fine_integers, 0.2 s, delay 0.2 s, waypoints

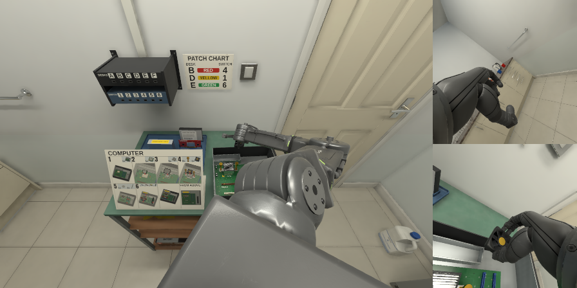R 277 -652 170, 6 -10 -99, 22 -97 11, 44, tips 12 10 105, 19 67 105, 5 67 105, -9 36 47, -18 35 43. L 526 300 380, 42 8 -91, -90 15 -40, 28, tips 13 -11 91, 13 -67 92, 5 -36 62, -8 -34 55, -18 -33 50. Base. Head -60 46. Camera 85 -71 772, 35 -61 -72, -87 -50 0
27665,-65186,17049,30197,3399,692,4369,1180,1050,10469,1935,6665,10516,485,6692,10520,-868,3614,4723,-1832,3516,4255,52552,30010,37973,-18082,20657,-3080,2797,1334,-1113,9102,1292,-6720,9181,541,-3620,6237,-827,-3411,5520,-1803,-3254,5034,0,0,0,-10511,7986

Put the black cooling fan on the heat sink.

28428,-63252,15489,30205,3396,587,2916,1582,4846,9252,1788,4611,10034,431,4733,9922,-897,3551,4713,-1799,3518,4244,53131,29957,37737,-18101,20688,-3046,2918,1252,-1052,9109,1274,-6730,9182,542,-3621,6247,-834,-3422,5423,-1784,-3251,5039,26,-3,-9,-10489,7990
